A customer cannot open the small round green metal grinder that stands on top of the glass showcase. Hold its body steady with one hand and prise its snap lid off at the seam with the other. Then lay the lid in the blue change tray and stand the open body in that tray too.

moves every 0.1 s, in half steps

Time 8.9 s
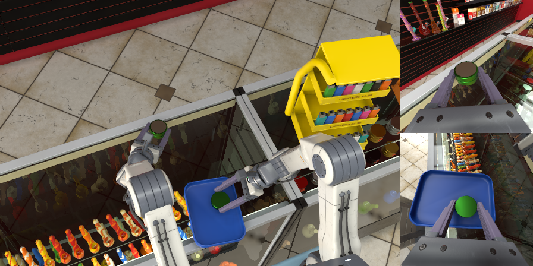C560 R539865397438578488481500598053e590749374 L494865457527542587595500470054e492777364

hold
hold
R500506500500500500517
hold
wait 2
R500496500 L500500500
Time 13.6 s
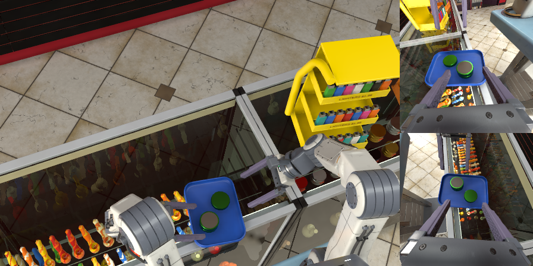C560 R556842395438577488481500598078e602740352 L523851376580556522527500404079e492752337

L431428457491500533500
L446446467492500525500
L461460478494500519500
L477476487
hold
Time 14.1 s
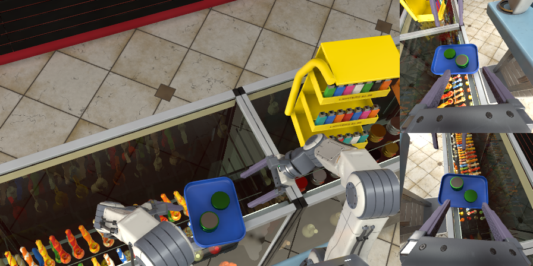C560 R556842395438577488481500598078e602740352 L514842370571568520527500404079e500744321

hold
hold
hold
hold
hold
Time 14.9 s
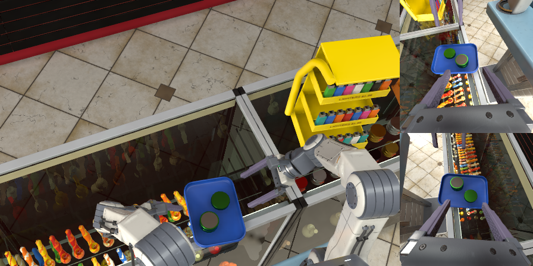C560 R556842395438578488481500598078e602740352 L514842370570568520527500404079e501743320

done
